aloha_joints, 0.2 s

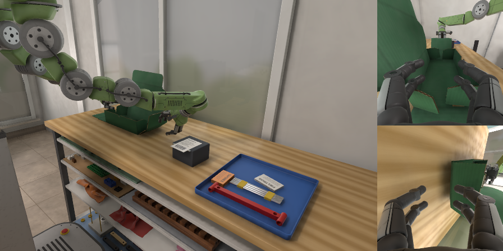R joints 29 28 37 21 97 -139 -60, 559 -282 70, 0 74 -67, -1 67 74, 55, tips 19 -35 146, 18 36 146, -18 35 147, -18 -35 146. L joints 21 40 11 16 128 -137 24, 575 138 102, 0 -100 -9, -100 0 -2, 66, tips 19 43 147, 18 -39 147, -18 -40 147, -18 38 147. Torso joints 716. Base. Camera -262 -1056 508, 74 57 -36, 62 -78 3
[0.370, 0.701, 0.199, 0.271, 2.237, -2.386, 0.427, 0.53, 0.019, 0.043, 0.147, 0.018, -0.039, 0.147, -0.018, -0.040, 0.147, -0.018, 0.038, 0.147, 0.515, 0.490, 0.647, 0.367, 1.685, -2.434, -1.054, 0.43, 0.019, -0.035, 0.146, 0.018, 0.036, 0.146, -0.018, 0.035, 0.147, -0.018, -0.035, 0.146, 0.716, 0.000, 0.000, 0.000]

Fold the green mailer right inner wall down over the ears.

[0.370, 0.734, 0.152, 0.257, 2.231, -2.387, 0.418, 0.46, 0.019, 0.043, 0.146, 0.018, -0.032, 0.146, -0.018, -0.033, 0.147, -0.018, 0.032, 0.146, 0.514, 0.495, 0.641, 0.366, 1.683, -2.432, -1.055, 0.44, 0.019, -0.035, 0.146, 0.018, 0.036, 0.146, -0.018, 0.036, 0.146, -0.018, -0.035, 0.146, 0.716, 0.000, 0.000, 0.000]
